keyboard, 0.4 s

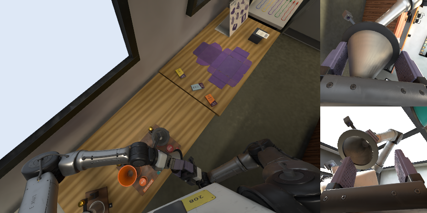R 102 696 -62, -79 -43 44, -59 74 -32, 74. L 62 615 -25, 84 52 -16, 47 -84 -27, 91. Base. Head -20 69. Camera 963, 0 93 36, 100 0 0

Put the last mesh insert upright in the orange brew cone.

R> d5 f34 s6 k1 q5 j5 x8 L> d9 f40 w1 i1 e3 l4 x2
